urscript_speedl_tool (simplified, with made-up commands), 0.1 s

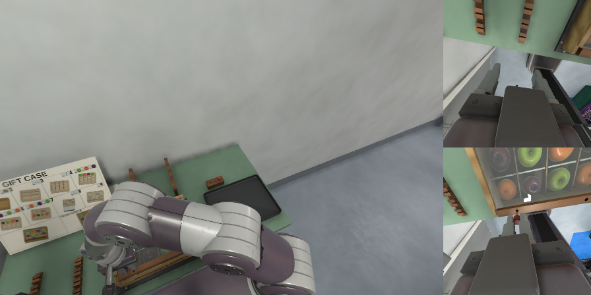R -306 749 172, 0 100 0, 92 0 40, 14. L -492 719 35, 0 100 0, 92 0 40, 70. Base. Camera 888, 0 72 69, 100 0 0

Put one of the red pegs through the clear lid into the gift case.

right: speedl(in_tool([-0.007, -0.001, 0.037, 0.00, 0.00, 0.00]), a=5)
right: rq_move(255)
left: speedl(in_tool([0.000, 0.000, 0.000, 0.00, 0.00, 0.00]), a=5)
left: rq_move(66)
set_base([0.000, 0.000, 0.00])
